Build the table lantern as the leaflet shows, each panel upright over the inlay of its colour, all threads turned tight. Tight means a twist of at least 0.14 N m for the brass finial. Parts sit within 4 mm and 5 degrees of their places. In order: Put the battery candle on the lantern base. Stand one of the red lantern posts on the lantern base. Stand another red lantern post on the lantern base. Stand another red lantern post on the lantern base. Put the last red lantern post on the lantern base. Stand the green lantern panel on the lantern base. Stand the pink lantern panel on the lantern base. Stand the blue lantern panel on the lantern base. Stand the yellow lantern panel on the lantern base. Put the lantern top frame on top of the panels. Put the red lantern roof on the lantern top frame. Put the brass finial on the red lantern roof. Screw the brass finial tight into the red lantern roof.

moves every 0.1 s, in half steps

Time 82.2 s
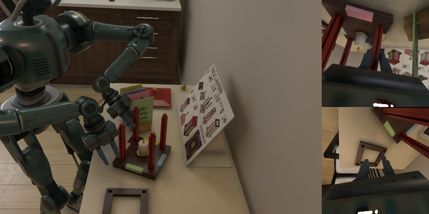C535 R467688432536592486578478559036e384627401 L484695493567570474536499593030e488624561

R496522409 L487486507
R496522407 L475468508
R497520418 L467454512
R497520443 L467448519499496507500
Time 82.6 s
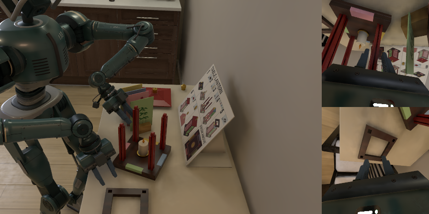C535 R466692413536592487578478559036e376629399 L479689495567570474537499593036e488621561

R498518468 L474450526499490514500
R501510486 L489454530497480526500
L502458532494472536488
L511464534495466542500
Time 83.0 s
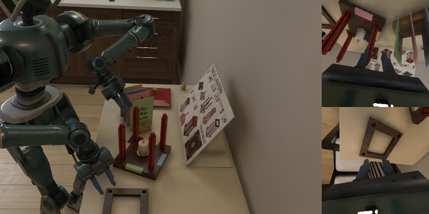C535 R466695408536592487578478559036e375631399 L476679501556581481523507597034e488615571

L516472531495464542500
L523484529497462542500
L526494531500462541500
L528498538501460540500
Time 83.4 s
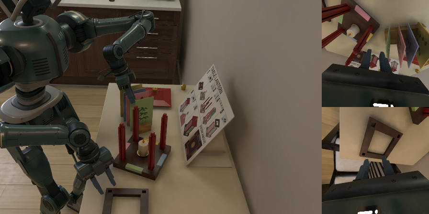C535 R466695408536592487578478559036e375631399 L480675508532594492492511599024e488616583

L529500544503460538500
L527500543507460536500
L524502540508462535500
L517502529507470526500
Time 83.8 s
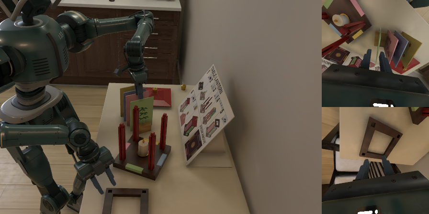C535 R466695408536592486578478559036e375631399 L486675517506600501461501592024e487618591

L511502522505480517500
L505500509504490508500
hold
hold
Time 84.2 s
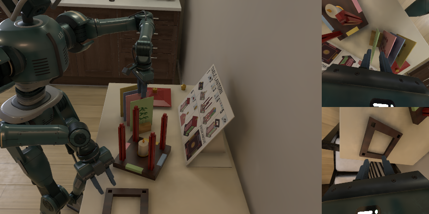C535 R466695408536592486578478559036e375631399 L488675520497600504452495588024e487619592

hold
hold
L502508501
L502516501
L504528501498502499500
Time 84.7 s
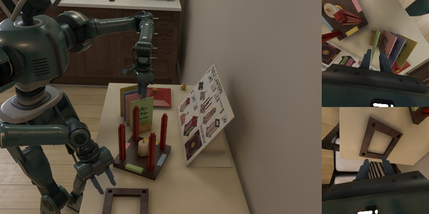C535 R466695408536592486578478559036e375631399 L488676520497600505453495588024e487620592

L504538501500502497500
L503544503e501512498
L502544501500502500500e501512498
L502536501e500512503
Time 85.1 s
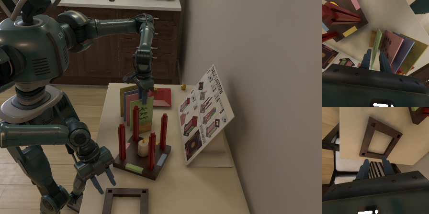C535 R466695408536592486578478559036e375630399 L489685520498600504454495589024e487623592

L499532502
L500522500
L500512500
L502506501
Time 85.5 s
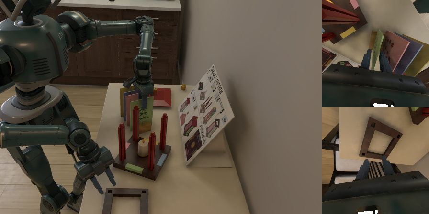C535 R466695408536592486578478559036e375630399 L489690520498600504454496589024e487625592

hold
L500500500
L500500500500500500476
hold
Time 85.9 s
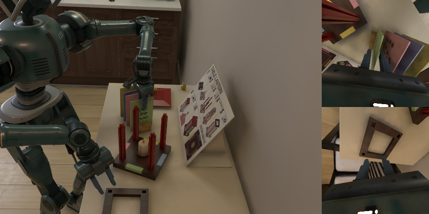C535 R466695408536592486578478559036e375630399 L489690521498600504454495589024e487625592

hold
hold
hold
hold
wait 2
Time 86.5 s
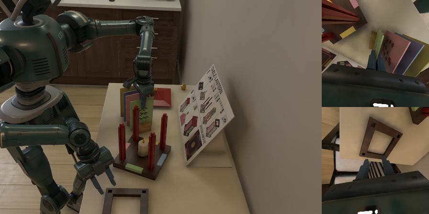C535 R466695408536592486578478559036e375630399 L489690521498600504454496589002e487625592

L500486500
L499470502
L498450499
L498434499
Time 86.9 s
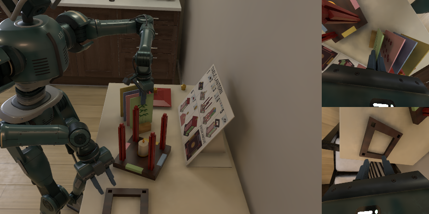C535 R466695408536592486578478559036e375630399 L489685521498600504454496589002e487623593

L499422494500504500500
L499414489500510500500
L499406479500518500500
L498400470500526500500e499452466
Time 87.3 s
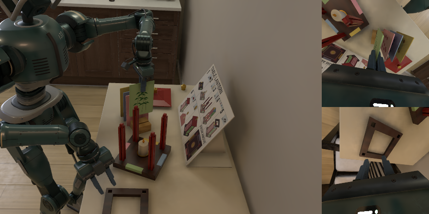C535 R466695408536592486578479559036e375630399 L489666518499600504461496592002e487616591

L500398464499530502500e497448459
L500396462499530502500
L499404453499530502500
L499412438497534500500e489444437
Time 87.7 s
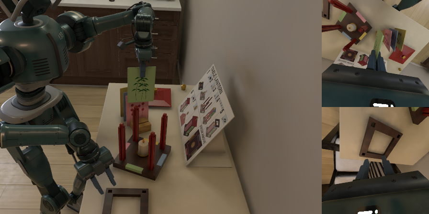C535 R466695408536592486578479559036e375631399 L489644510498600504483496598002e486605581

L500434420496534499500e485448426
L498454406496534499500e485466411
L497478398498534499500
R500500500 L498494391498532499500
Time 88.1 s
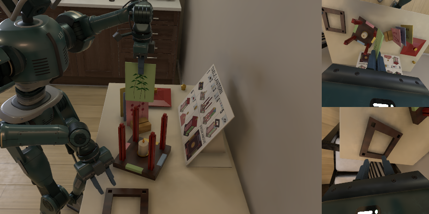C535 R466695408536592486578479559036e375630399 L488633490499600502508498600002e482597562

L498508391498528499500
L497514395497526497500
L498516403497524497500
L500514418497520497500
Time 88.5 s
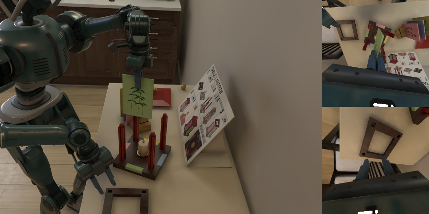C535 R466695408536592486578479559036e375630399 L487635470499600501526499596002e475599539

L501512442498514499500
L500508464498508499500
L501504486498504499500
L501502496
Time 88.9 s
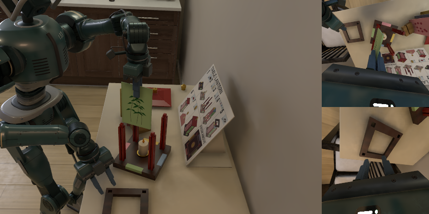C535 R466695408536592486578478559036e375630399 L487637459500600500536500593002e469600529

hold
hold
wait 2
L502502501
L502504501
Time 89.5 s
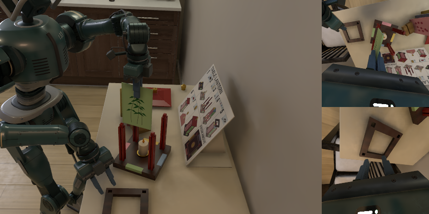C535 R466695408536592486578478559036e375630399 L487638459500600500536500593002e470601529

L503508500503502500500
L501508498
L500510500
L500510500
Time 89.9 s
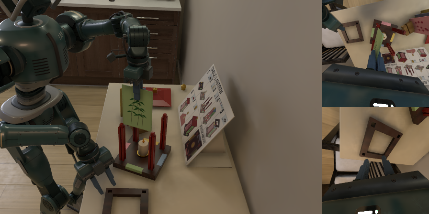C535 R466695408536592486578478559036e375630399 L488640459501600501537499593002e469602529

L500510500
L500508500
hold
L500502500
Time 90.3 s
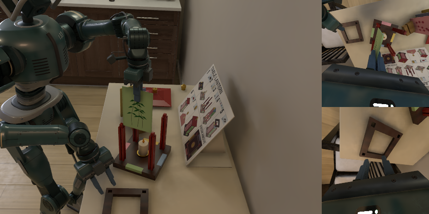C535 R466695408536592486578478559036e375630399 L488641459501600501537499593002e470602529

L500502500
hold
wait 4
L500502500
L497504500
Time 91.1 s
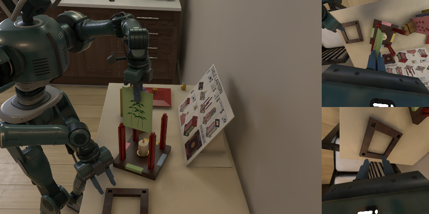C535 R466695408536592486578478559036e375630399 L488641459501600501537499593002e470603529

L497506500
L500508500
L501510498
L500510500
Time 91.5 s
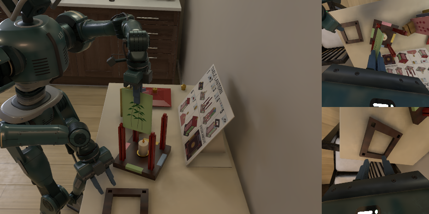C535 R466695408536592486578478559036e375630399 L487643459501600501536499593002e471603530

L500510500
L500510500
L500508500
L500504500
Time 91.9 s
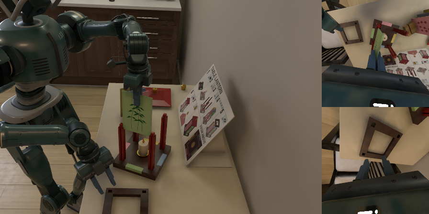C535 R466695408536592486578478559036e375630399 L487645459501600501537499593002e471604530

L500502500
hold
hold
hold
L500508500
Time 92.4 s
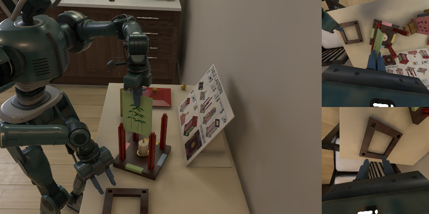C535 R466695408536592486578478559036e375630399 L487646458501600501537499593002e472605530

L499516502
L499528502
L500540500
L500552500
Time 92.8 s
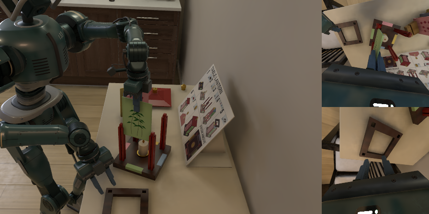C535 R466695408536592486578478559036e375630399 L487653459501600501537499593002e473607531

L500560500497500500500
L500564500
L500566500
L501568498
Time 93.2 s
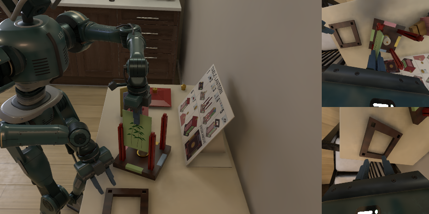C535 R466695408536592486578478559036e375630399 L487667459500600500537500593002e476614533

L501566498
L500566500
L500562500
L500550500
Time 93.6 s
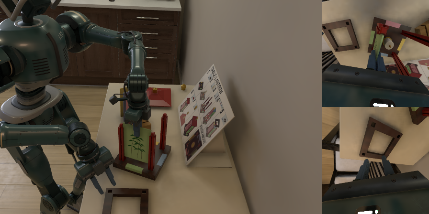C535 R466695408536592486578478559036e375630399 L487681459500600500536500593002e477621533

L500536500
L500522500
L500512500
L498506499
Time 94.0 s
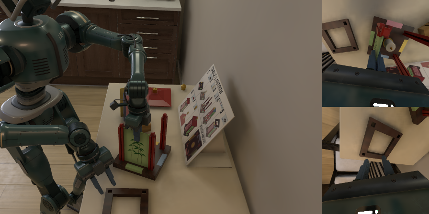C535 R466695408536592486578478559036e375630399 L487685459500600500537500593002e477624533

hold
hold
L500502500500500500517
hold
L500500500
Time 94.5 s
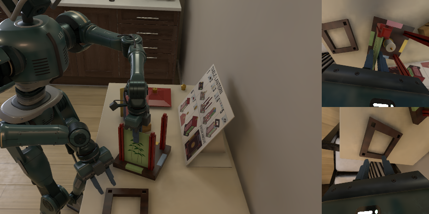C535 R466695408536592486578478559036e375630399 L487686459500600500537500593013e477625533

hold
L500492500
L500482500
L500464503
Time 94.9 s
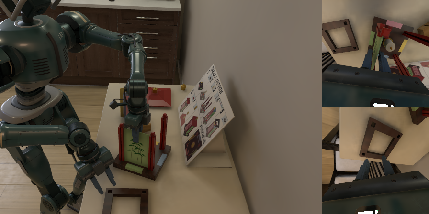C535 R466695408536592486578478559036e375630399 L487684459501600500537500593019e477624533

L499446507500498500500
L499438527500492503494e512458530
L499446553498482506500e528466558
L500458577497474507500e536472586
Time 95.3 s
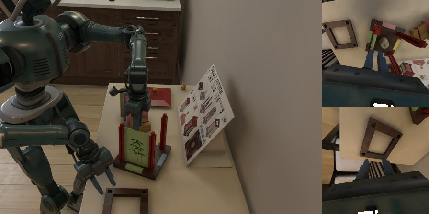C535 R466695408536592487578478559036e375631399 L487672464499600499530501595013e480617540

L499468591497470507500e537482601
L496478597497468510500
L495486602498466512500
L497494603498466512500
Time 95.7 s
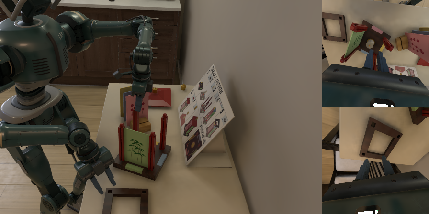C535 R466695408536592487578478559036e375630399 L486667485493600496507505600013e487614562

L496500604498466512500
L496504604498466512500
L495508602501466511500
L497514600501466511500e483510604
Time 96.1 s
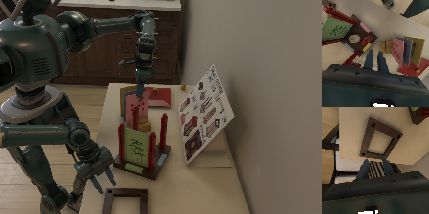C535 R466695408536592487578478559036e375630399 L485667507487599492481506598013e488616586

L497520600501468511500e474510605
L496522592501472511500
L499526578501474511500
L499524558501480508500
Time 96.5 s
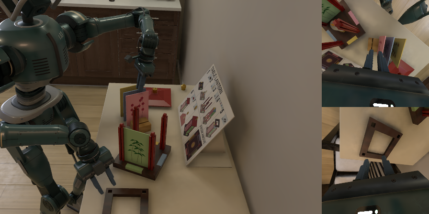C535 R466695408536592487578478559036e375631399 L485672527481598488460503592013e482620607

L500520538501488506500
L499512520503494503500
hold
L500500500500500500500
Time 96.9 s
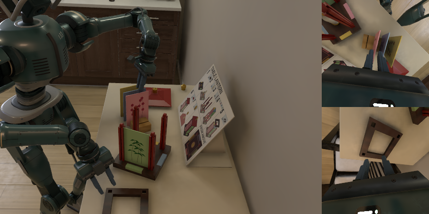C535 R466695408536592486578478559036e375631399 L485675532480597488454501589013e480621612

hold
hold
hold
L497508500
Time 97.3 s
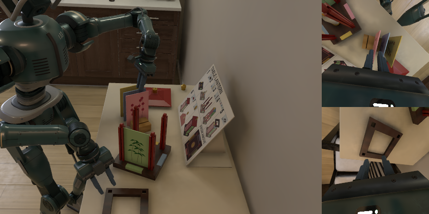C535 R466695408536592486578478559036e375631399 L485675532480597488454502589013e479621612

L496516499
L493528497
L489538494498500499500
L489544494
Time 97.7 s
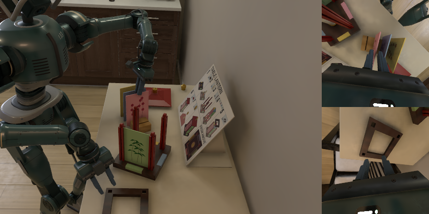C535 R466695408536592486578478559036e375631399 L483682531480597487454502589013e480623612

L491542495
L491536495
L493532497
L497522497
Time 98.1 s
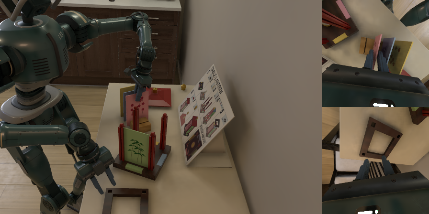C535 R466695408536592486578478559036e375631399 L481689530480597487454502589013e480626611

L498514499
hold
hold
L500500500499500502487
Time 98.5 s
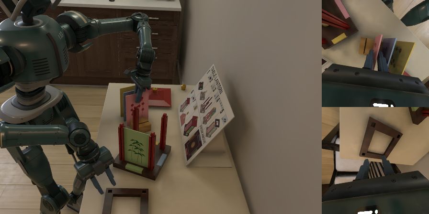C535 R466695408536592486578478559036e375631399 L481690530480597487454502589013e480627611

hold
hold
hold
hold
hold
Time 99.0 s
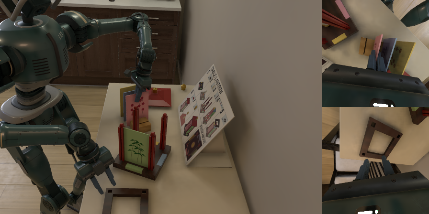C535 R466695408536592486578478559036e375631399 L481690530479597487454503589002e480627611

L500488500
L500474500
L500456500
L498440499e497472503
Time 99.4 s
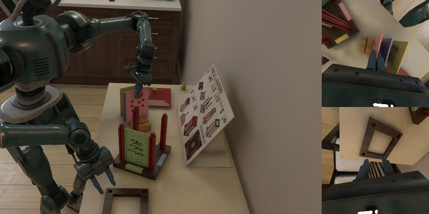C535 R466695408536592486578478559036e375631399 L481684530479597487454503589002e480626611

L498430493500498500500
L498428483500494500500
L498426465502486501500
L494424447503478500500
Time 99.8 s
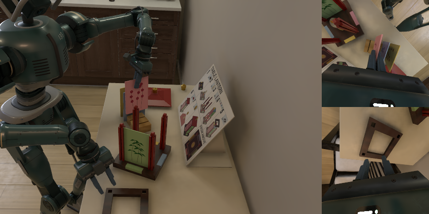C535 R466695408536592486578479559036e375631399 L480668525480597486448502585002e481619608

L493426433503474500500
L493430423500472500500
L494436418500468500500
L494440418502466501500e510454423
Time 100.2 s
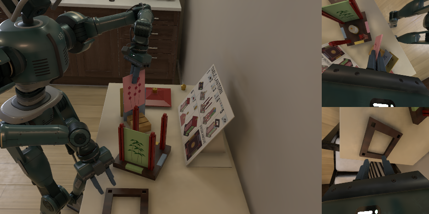C535 R466695408536592486578479559036e375631399 L479653508484597484430501571002e485611594

L486438422503466503500e503450426
L480436425504466501500e498452426
L485440423503466500500e492454424
L494450421500468500500e488460426
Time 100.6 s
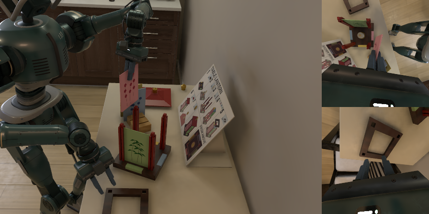C535 R466695408536592486578479559036e375631399 L476640491488598483414498551002e485600577

L503470423496472499500
L508488429493476499500
L509500448494484501500
L505504468497490500500
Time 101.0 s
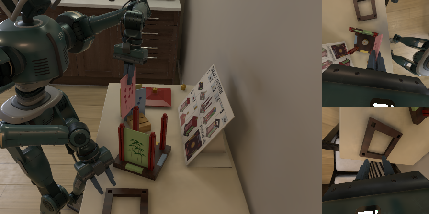C535 R466695408536592486578478559036e375631399 L477638479490597478408499538002e483597565

L501502486
hold
L500500500
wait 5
L502502501
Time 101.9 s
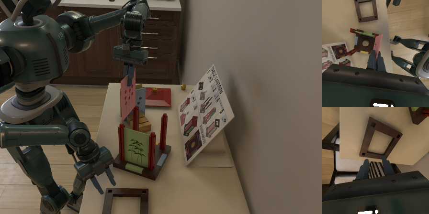C535 R466695408536592486578478559036e375631399 L477638477491597478407500536002e483597563

L502506501
L500510503
L500510503
L502510501
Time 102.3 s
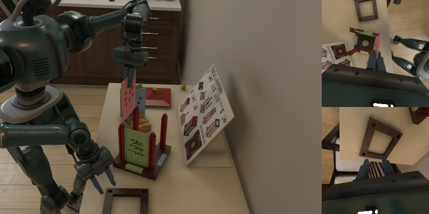C535 R466695408536592486578478559036e375631399 L477640477491597478407500536002e483598564

L500508500
L500506500
L500504500
hold
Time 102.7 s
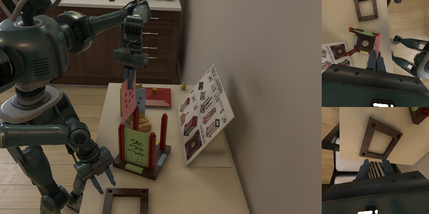C535 R466695408536592486578478559036e375631399 L477641477491597478407500537002e483599564

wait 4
L499502502
L499504502
L500506500
L500508500
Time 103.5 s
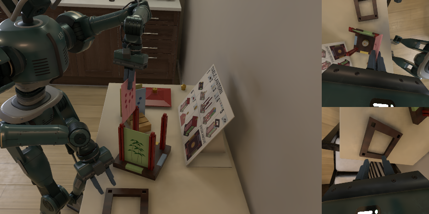C535 R466695408536592486578478559036e375631399 L477642478491597478407500536002e483599564

L500510500
L500510500
L500510500
L500510500
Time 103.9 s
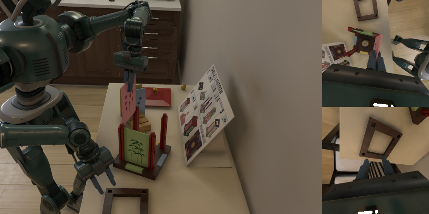C535 R466695408536592486578478559036e375631399 L477644478491597478407500536002e484600564

L499508502
L499506502
hold
hold
